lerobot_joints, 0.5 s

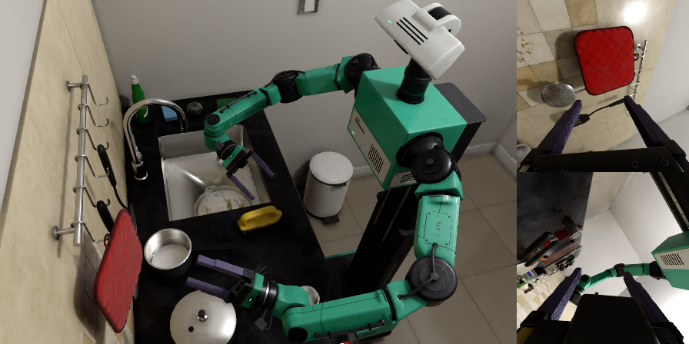R joints 53 38 -59 70 143 -91 125, 416 -47 1108, -44 89 -14, -73 -27 63, 80. L joints 52 63 -67 73 -131 -38 110, 643 257 1237, 86 -41 30, -34 0 94, 80. Torso joints 929. Camera 642 665 2015, -19 -63 -75, -97 25 3
{"right_j1.pos": 52.6, "right_j2.pos": 38.4, "right_j3.pos": -58.6, "right_j4.pos": 69.7, "right_j5.pos": 143.1, "right_j6.pos": -91.4, "right_j7.pos": 124.5, "right_grip.pos": 100, "left_j1.pos": 52.3, "left_j2.pos": 63.3, "left_j3.pos": -66.9, "left_j4.pos": 73.0, "left_j5.pos": -130.7, "left_j6.pos": -37.5, "left_j7.pos": 110.0, "left_grip.pos": 100, "t1.pos": 929.5}

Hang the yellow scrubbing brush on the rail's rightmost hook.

{"right_j1.pos": 29.6, "right_j2.pos": 42.2, "right_j3.pos": -43.0, "right_j4.pos": 66.4, "right_j5.pos": 140.4, "right_j6.pos": -87.8, "right_j7.pos": 142.2, "right_grip.pos": 100, "left_j1.pos": 52.2, "left_j2.pos": 63.0, "left_j3.pos": -67.0, "left_j4.pos": 72.6, "left_j5.pos": -130.8, "left_j6.pos": -37.8, "left_j7.pos": 110.0, "left_grip.pos": 100, "t1.pos": 931.6}
